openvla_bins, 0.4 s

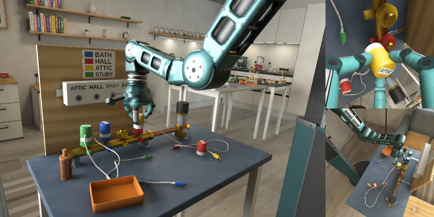R -88 34 804, -4 69 72, 4 -72 70, 31, tips 0 -21 150, 22 13 151, -22 13 151. Base. Camera 395, 6 -97 -25

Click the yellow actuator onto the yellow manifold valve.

85 121 139 122 150 133 28 128 128 129 128 128 127 128 129 127 128 128 128
